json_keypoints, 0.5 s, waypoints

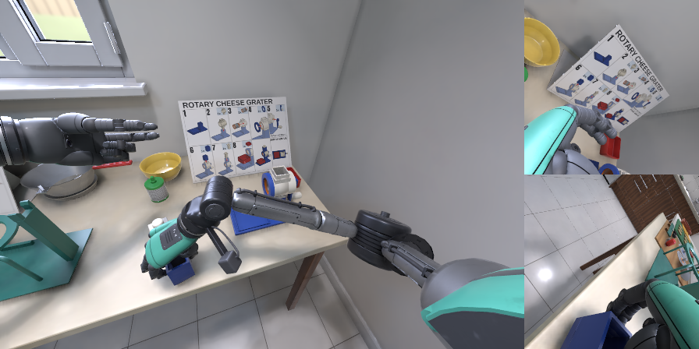R 397 67 52, 25 6 -97, -21 98 0, 43, tips 15 14 124, 24 72 126, 6 73 125, -10 40 66, -21 39 59. L 505 60 326, -3 -100 -3, -86 2 51, 71, tips 15 -4 125, 24 -89 125, 6 -90 125, -10 -40 66, -21 -39 60. Base. Camera 158 -31 471, 72 -30 -62, -34 -94 6
{"right": {"points": [366.6, 60.1, 168.3, 403.4, 35.8, 52.4, 390.4, 97.8, 52.5], "thumb": [14.8, 14.4, 124.4], "index": [24.1, 72.4, 125.8], "middle": [6.0, 72.9, 125.1], "ring": [-9.8, 40.4, 65.8], "little": [-21.1, 38.9, 59.0]}, "left": {"points": [508.9, 179.9, 329.1, 465.6, 60.8, 349.0, 544.0, 59.3, 303.0], "thumb": [15.1, -3.6, 124.6], "index": [23.6, -89.0, 125.3], "middle": [6.3, -90.1, 125.1], "ring": [-9.9, -40.3, 65.6], "little": [-21.4, -39.1, 60.0]}, "base": [0.0, 0.0, 0.000]}

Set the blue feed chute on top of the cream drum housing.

{"right": {"points": [382.3, 26.0, 227.1, 416.6, 11.5, 110.7, 407.6, 56.7, 111.6], "thumb": [18.6, 53.8, 113.2], "index": [21.9, 52.6, 120.2], "middle": [5.3, 53.7, 118.9], "ring": [-9.8, 40.4, 60.7], "little": [-20.4, 39.7, 54.1]}, "left": {"points": [528.8, 190.0, 345.0, 471.5, 78.9, 333.9, 538.5, 71.5, 304.8], "thumb": [15.1, -12.5, 124.6], "index": [23.5, -79.2, 125.3], "middle": [6.3, -79.7, 125.1], "ring": [-10.0, -40.3, 65.6], "little": [-21.4, -38.4, 59.3]}, "base": [0.0, 0.1, 0.000]}
